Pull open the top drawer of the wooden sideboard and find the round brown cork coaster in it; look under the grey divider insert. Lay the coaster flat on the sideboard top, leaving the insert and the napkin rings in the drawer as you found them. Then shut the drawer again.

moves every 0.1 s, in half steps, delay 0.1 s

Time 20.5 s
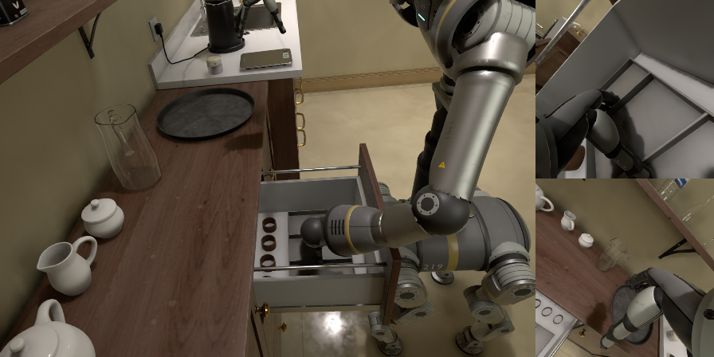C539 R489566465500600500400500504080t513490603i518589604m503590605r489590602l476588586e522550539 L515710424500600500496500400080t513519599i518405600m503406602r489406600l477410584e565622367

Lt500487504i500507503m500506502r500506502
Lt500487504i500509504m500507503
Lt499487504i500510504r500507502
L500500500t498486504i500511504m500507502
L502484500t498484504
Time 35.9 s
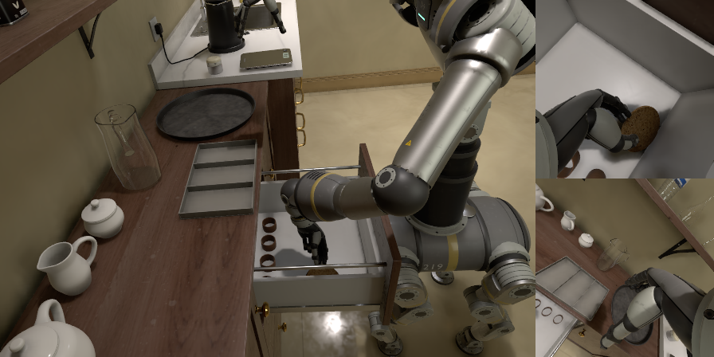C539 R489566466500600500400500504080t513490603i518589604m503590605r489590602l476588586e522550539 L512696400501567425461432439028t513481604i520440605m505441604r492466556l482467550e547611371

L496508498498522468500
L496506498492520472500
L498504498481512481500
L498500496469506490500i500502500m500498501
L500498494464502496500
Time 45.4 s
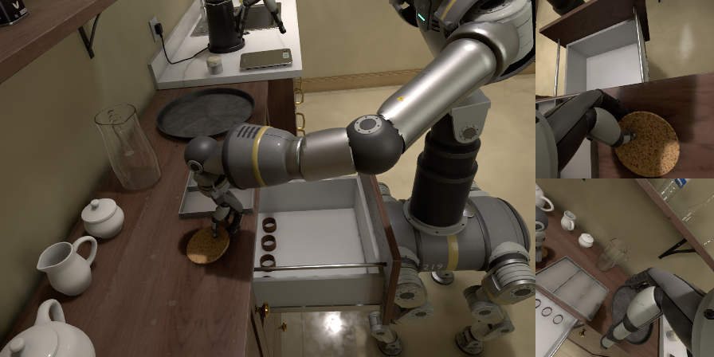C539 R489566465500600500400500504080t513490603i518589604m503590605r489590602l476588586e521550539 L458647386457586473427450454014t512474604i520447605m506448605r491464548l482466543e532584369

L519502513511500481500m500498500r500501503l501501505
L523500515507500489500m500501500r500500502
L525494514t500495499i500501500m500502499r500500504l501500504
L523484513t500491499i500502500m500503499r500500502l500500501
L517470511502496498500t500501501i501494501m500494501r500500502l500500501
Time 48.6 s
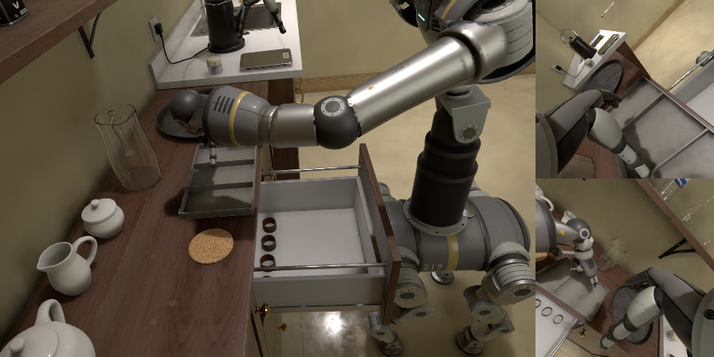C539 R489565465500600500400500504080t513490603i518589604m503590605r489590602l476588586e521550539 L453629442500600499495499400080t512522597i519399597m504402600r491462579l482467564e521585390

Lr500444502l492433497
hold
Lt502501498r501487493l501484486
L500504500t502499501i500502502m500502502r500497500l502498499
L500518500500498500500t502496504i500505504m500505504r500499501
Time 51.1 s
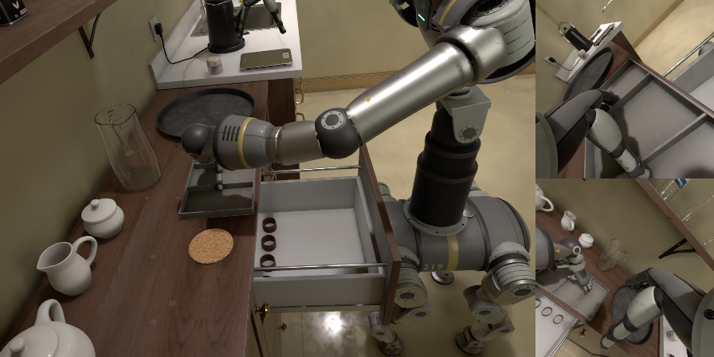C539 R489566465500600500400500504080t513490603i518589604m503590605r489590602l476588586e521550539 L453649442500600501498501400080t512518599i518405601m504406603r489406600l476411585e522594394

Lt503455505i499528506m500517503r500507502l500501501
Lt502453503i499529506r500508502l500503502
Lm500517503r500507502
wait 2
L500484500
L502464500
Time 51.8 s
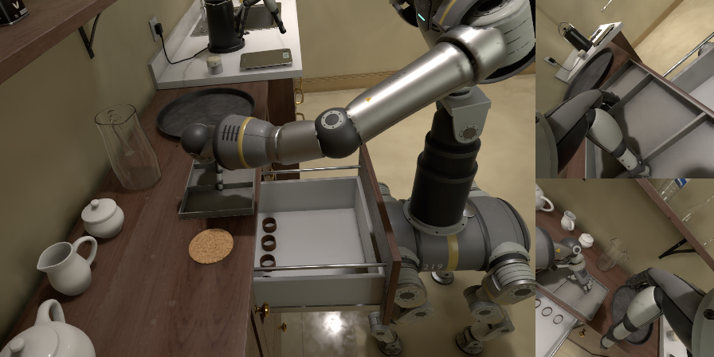C539 R489565465500600500400500504080t513490603i518589604m503590605r489590602l476588586e521550539 L453649442500600501498501400080t513516600i517405601m504406604r489406600l476414587e522594394

L512448497t499456503m500518502r501507502
L532446492t497458503i500530506
L561462482t496460503i500528506m501517502
L589482474t495463504i500526506m501516502r501506502l500501501
L602494471500502500500t495466504i500524506m501515502e562502402
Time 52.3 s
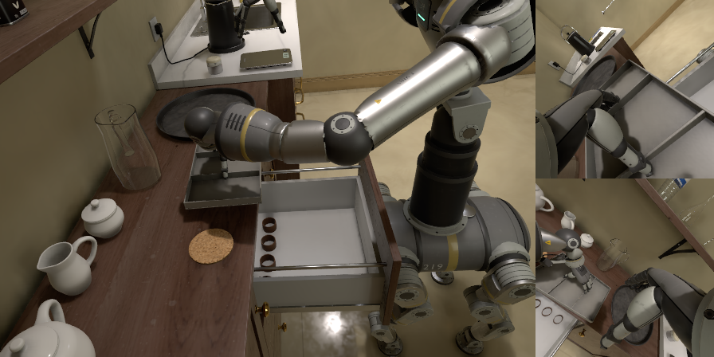C539 R489565465500600500400500504080t513490603i518589604m503590605r489590602l476588586e522550539 L460638440500600500498500400080t515516601i517404601m503406604r489406600l476414587e526591382

L604492471t494469504i500523506m501514502r501506502e564494412
L604494473t495471504i500522506e565492422
L604494471502502498500t495472504
L604494471t496474504m500513502
L602494471t496475504
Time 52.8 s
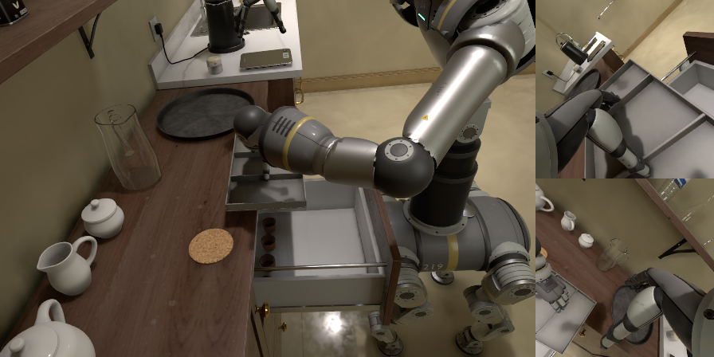C539 R489565465500600500400500504080t513490603i518589604m503590605r489590602l476588586e522550539 L488637432499600500497500400080t512516601i518404601m504405604r490405600l476415587e543590359

L602496473500502500500
L598506474t496476504
L579538477
L555570484
L526594492
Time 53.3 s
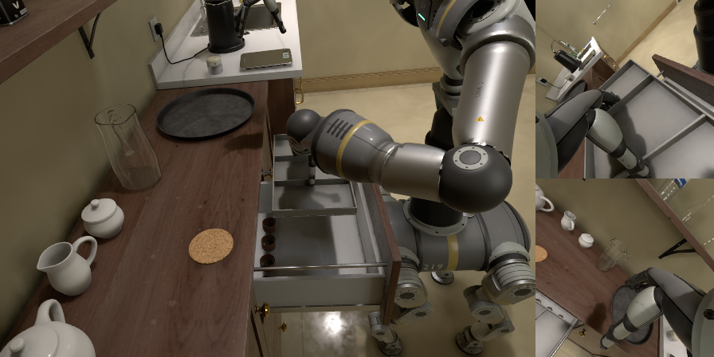C539 R489565465500600500400500504080t513490603i518589604m503590605r489590602l476588586e522550539 L513639425499600500496500400080t512516601i518404601m504406604r490405600l476415587e561586344

L506602498
L498606500500502500500
L496606500t498475505l500501501e487542523
L496606500
L496604500
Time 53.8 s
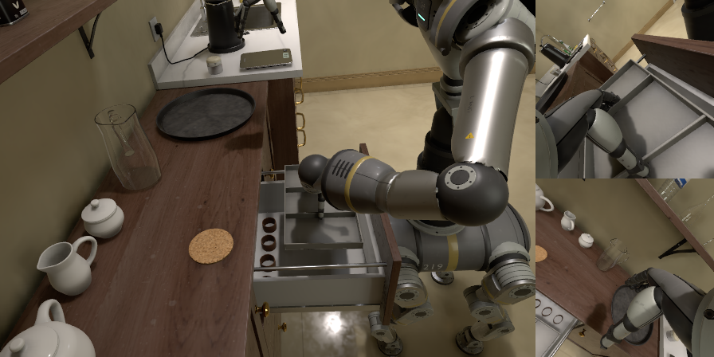C539 R489566465500600500400500504080t513490603i518589604m503590605r489590602l476588586e521550539 L516667424500600500496500400080t512516601i518404601m504406604r490405600l476415587e562596348

L498604500
L498604500t499472505i499522506l500498499
L498604500
L498598500
L498580500i499523506l500499499
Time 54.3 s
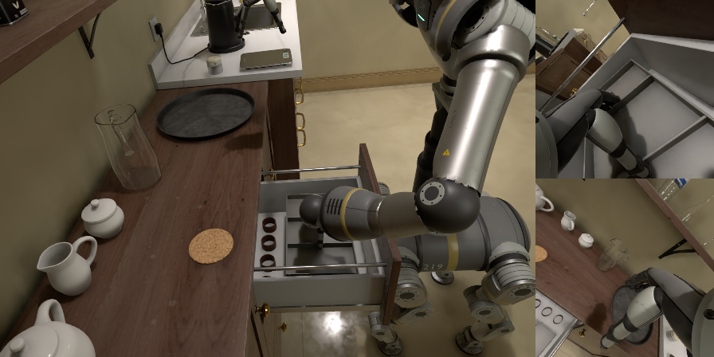C539 R489565465500600500400500504080t513490603i518589604m503590605r489590602l476588586e521551539 L515695424500600500496500400080t511517600i518405601m504406604r490406600l477416588e561610357

L498562500t499473505
L498544500
L500532500t500480504i499517505m500509501r500505502l500501501
L500518500t499494502i500505502m500503501r500502501
Lt499500500i501500500m500499500r500499500l500501500
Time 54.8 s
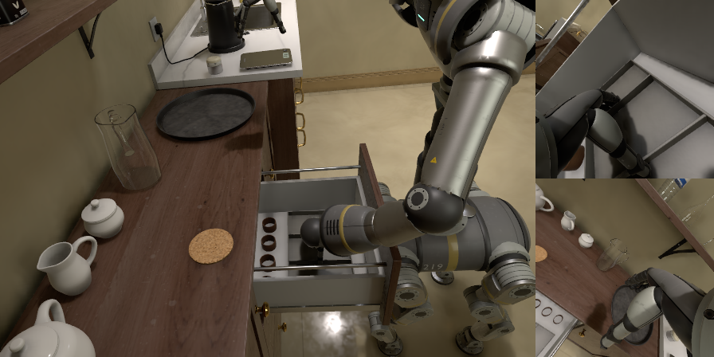C539 R489565465500600500400500504080t513490603i518589604m503590605r489590602l476588586e521550539 L515711424500600500496500400080t512517600i518404601m504406604r490406600l476416587e560619366

Lt499501499i501500500r500500499l500499499
Lt499501499i500501500m500500499r500499499l500497498
Li500501500m500500499
Lt499502498i500498498m500497497r500497498
Lt500505496i500495496m500493495r500494496l500489493
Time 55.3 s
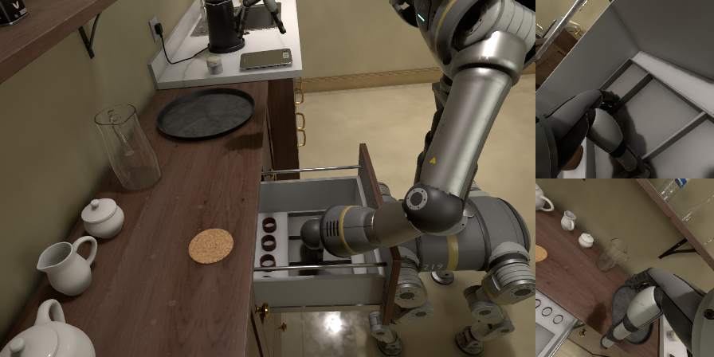C539 R489566465500600500400500504080t513490603i518589604m503590605r489590602l476588586e521551539 L515712424499600500496500400080t512519599i518402599m504404603r489404599l477418589e560619366

Lt500507495i500493495m500492494r500493495l499483487
Lt499504497i500496497m500495496r500495497l499483486
Lt500501499i500500499l500491493
Lt501499501i500502501m500501500l499496497
hold
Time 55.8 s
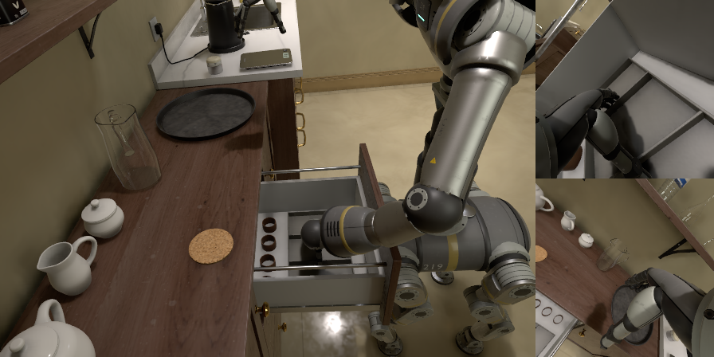C539 R489565465500600500400500504080t513490603i518589604m503590605r489590602l476588586e521551539 L515712424499600500496500400080t511525595i518396595m504396597r489396594l476402578e560619366

hold
L500476500t500501499i500498499m500498499r500499498l499497497
L500450498502500502500t500498501i500501501m500501501r500504502l500502501
L503424492507506510500t500494503i500504503m500505503r500507504l500505504
L509408485515510517500t500491506i500509506m500509506r500511507l501509507
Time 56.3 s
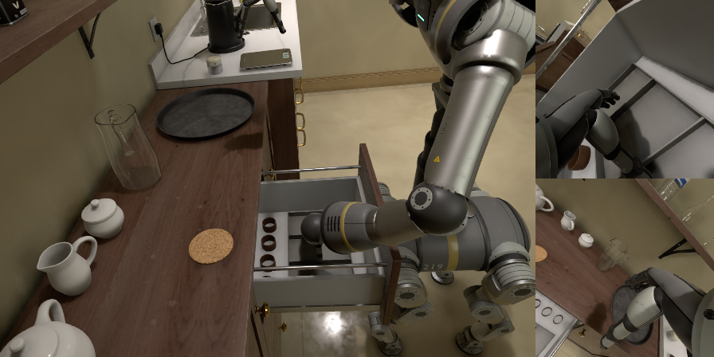C539 R489565465500600500400500504080t513490603i518589604m503590605r489590602l476588586e521551539 L515705424498600501495501400080t513524596i518397596m504397597r489398595l476402578e561616363

L511398481520514523500t500489506i500511507m500511507r500511507l500509507
L513396479522516525500i500511507m500511506r500511504l500509507
L513396479522516527500t500494503i500511505m500512504r500511502l500509506
L513396479524516527500t500494502i500512502m500512501r500510500l501507504
L519398479524516527500t500492502i500505501m500504500r500506500l501502501
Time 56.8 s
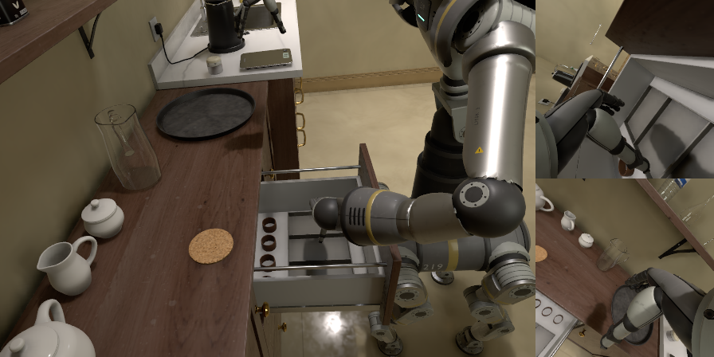C539 R489566465500600500400500504080t513490603i518589604m503590605r489590602l476588586e521551539 L518677419478595520480516403080t513512603i518413605m504413606r489415602l476415588e571602347

L529402478524516527500t500491502i500503500m500504500l500501500
L549410479524516525500t500499500l500501501
L569422479524516523500t500483503i499513501m500508500
L587442482523516519500t500498500i500501500m499500500l500496498
L599460483521514513500t500485501i500505501m500502500l500498499
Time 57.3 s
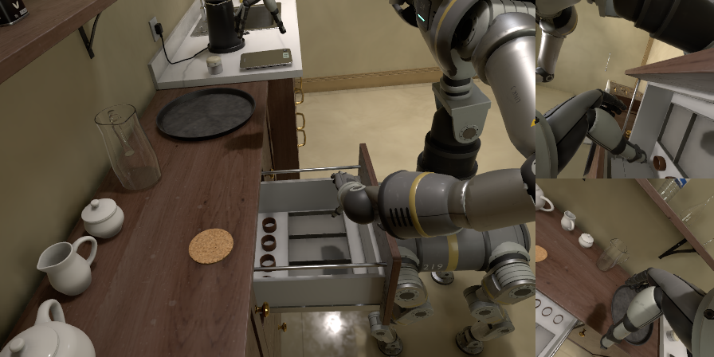C539 R489565465500600500400500504080t513490603i518589604m503590605r489590602l476588586e521551539 L530653414463582544461529413064t513499606i517423606m504422605r490419602l477418589e584583336

L605474485519512509500t500505498i500495499m500497500l500501501
L607482485515510509500
L607494481511504509500
L599510478503496510500
L569528475493484509500
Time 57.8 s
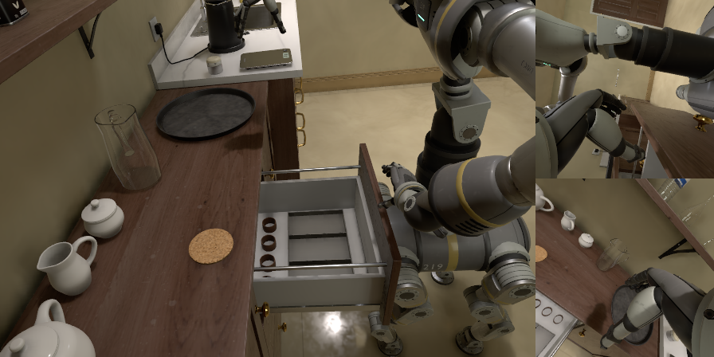C539 R489566465500600500400500504080t513490603i518589604m503590605r489590602l476588586e521551539 L558648410460572556453536420068t513501604i517420605m504419605r490419602l477420590e589560334

L534544474482476507500
L512552473478472507500
L504554476478470505500
L504552476476468506500
L504552476476470506500
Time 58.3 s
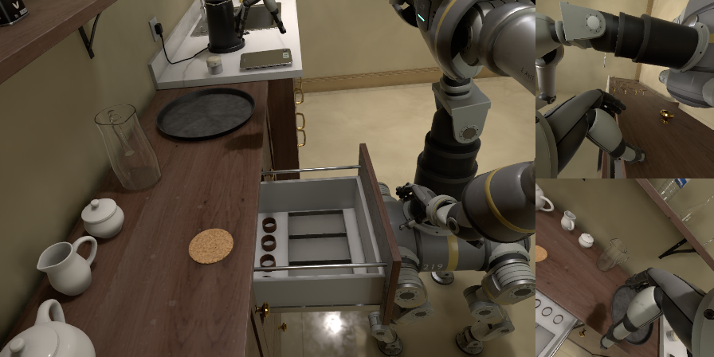C539 R489566465500600500400500504080t513490603i518589604m503590605r489590602l476588586e521551539 L564660403444576533472520406069t512502604i517420605m504419605r490419602l477420590e591560333

L503550478478472505500
L501546480480474505500
L501534484484478503500
L501524488488486501500
L502512494494492500500
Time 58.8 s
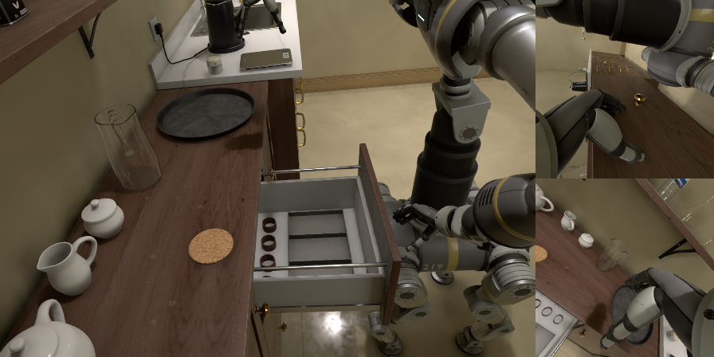C539 R489565465500600500400500504080t513490603i518589604m503590605r489590602l476588586e521551539 L565672397437577506494502400069t512502604i517420605m504419605r490419602l477420590e592568333

hold
hold
L500500500
L496500500
L480502501
L458504501
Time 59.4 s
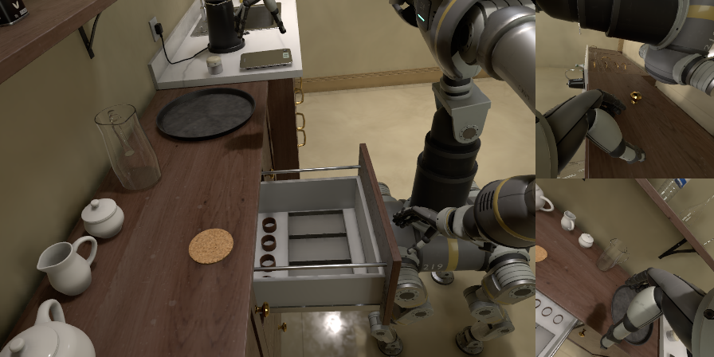C539 R489565465500600500400500504080t513490603i518589604m503590605r489590602l476588586e521551539 L565673396437577503496501400069t512502604i517420605m504419605r490419602l477420590e592569334

L432506502500500502500
L412506504500500504500
L384506504499498508500r498500501
L370508504498498506500
L370508502500498506500l495499500
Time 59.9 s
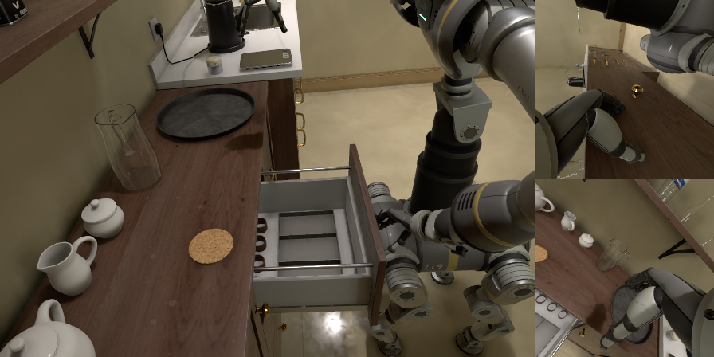C539 R490565465500600500400500504080t513490603i518589604m503590605r489590602l476588586e521550539 L548674397435576504494500400069t512502604i517420605m504419605r493419601l480419589e591573334

L374508502500496506500r496500501l495499500
L374508502498496506500l495499500
L372508502498496506500r495500501l495500500
L374506500
L378506500498496502500r495500501l496500500e421518525
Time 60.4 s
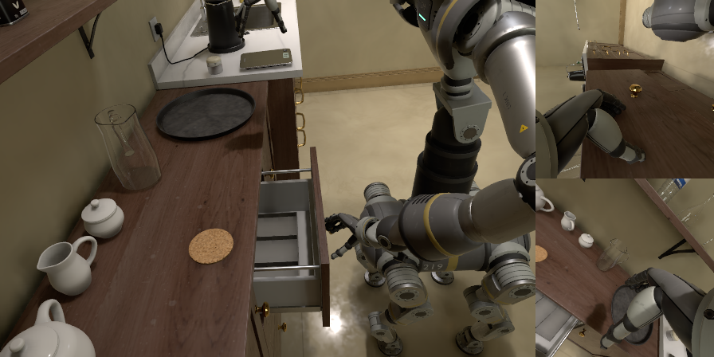C539 R490565465500600500400500504080t513490603i518589604m503590605r489590602l476588586e521551539 L519676398430572505493500400069t513502604i517420605m504419605r492419602l477418589e582584337

L382504502r494500501l497500500e418510527
L388502501r494501501e420506531
L398502503e426504531
L408500502r495502501e436500530
L426500501e448500527
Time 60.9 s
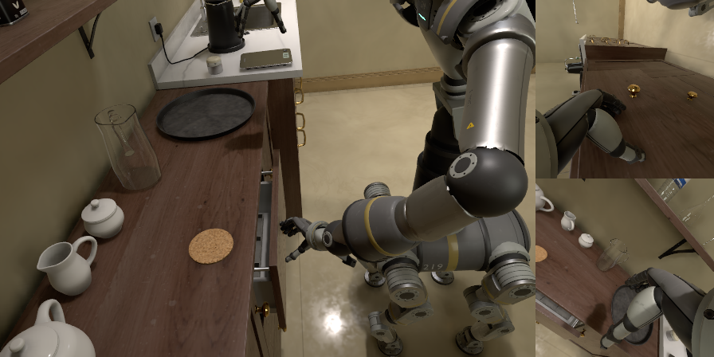C539 R489565465500600500400500504080t513490603i518589604m503590605r489590602l476588586e522550539 L492676399429571505493500400069t513502604i517420605m504419605r490418602l475419590e562586344

L444500500e461500523
L456500501500496500500l499498499e469500518
L462500500r495503501
L470500500
Ll500498499
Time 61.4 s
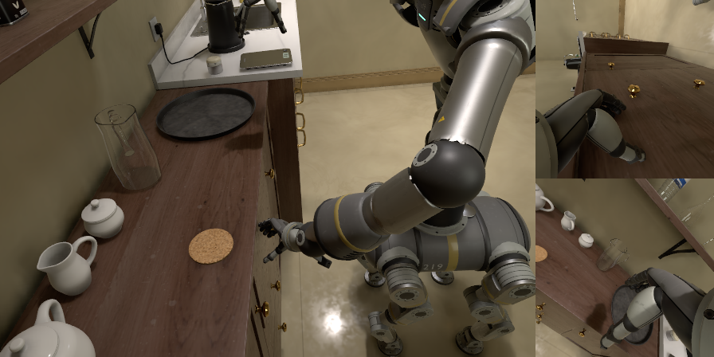C539 R490565465500600500400500504080t513490603i518589604m503590605r489590602l476588586e521551539 L480676400429570505493500400069t513502604i517420605m504419605r489418602l474419590e553586349

hold
Lr496503501l502498499
L490498499t500501500i500499500m500499500
L506492498t500505500i500495500m500496500r495499502l501496498
L530482498t500508500i500494500m500492500r495495501l500495497
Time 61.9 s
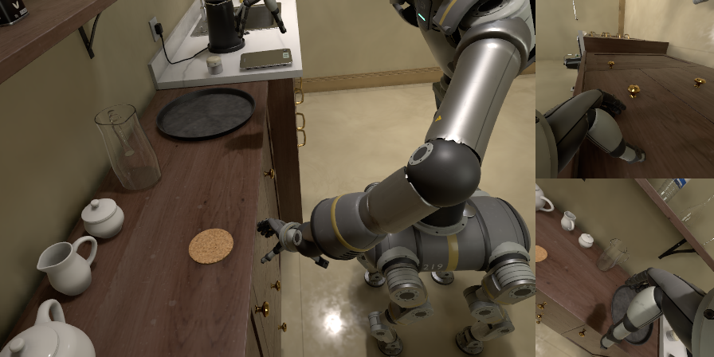C539 R489565465500600500400500504080t513490603i518589604m503590605r489590602l476588586e521550539 L480676400429570505493500400070t512502604i517419605m504419605r489418602l476418589e552586350

L562472496t500508499i500493499m500492500r497494501l500495497
L584468497r502494499l501497498
L588466496r504496499
L582468497
L564474498l500497498
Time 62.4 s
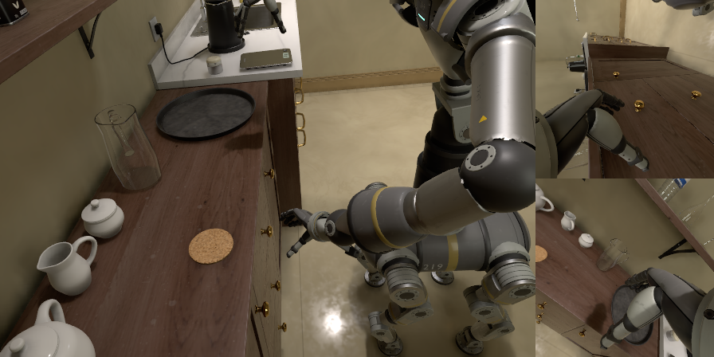C539 R489565465500600500400500504080t513490603i518589604m503590605r489590602l476588586e522550539 L497668399429571503495500400080t512511603i517411604m504410606r488410603l477416588e567582341

L542482499
L520492499
L506498500
hold
hold
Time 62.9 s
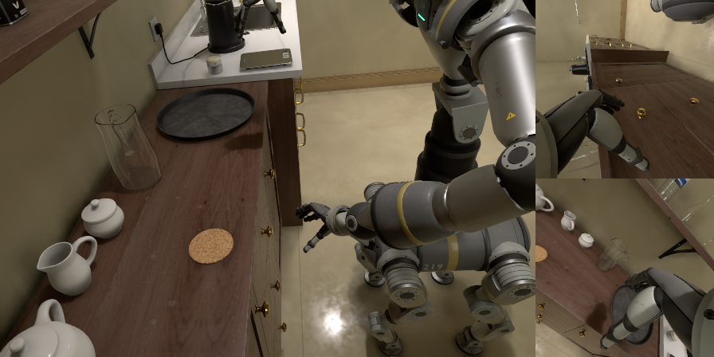C539 R489566465500600500400500504080t513490603i518589604m503590605r489590602l476588586e521550539 L505665398429571503495500400080t512511603i517411604m504410605r489410602l477415587e576579337

hold
hold
hold
hold
hold
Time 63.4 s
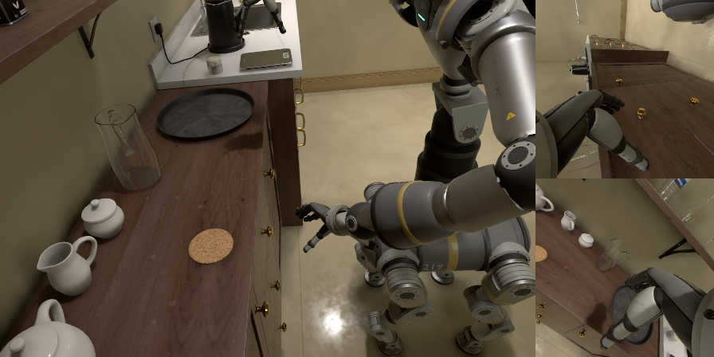C539 R489565465500600500400500504080t513490603i518589604m503590605r489590602l476588586e521550539 L505665398429571503495500400080t512511603i517411604m504410605r489410602l477415587e576579337

hold
hold
hold
hold
hold
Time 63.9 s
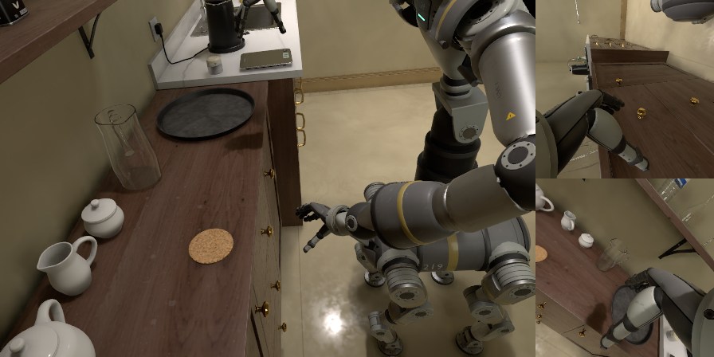C539 R489565465500600500400500504080t513490603i518589604m503590605r489590602l476588586e521550539 L505665398429571503495500400080t512511603i517411604m504410605r489410602l477415587e576579337

done
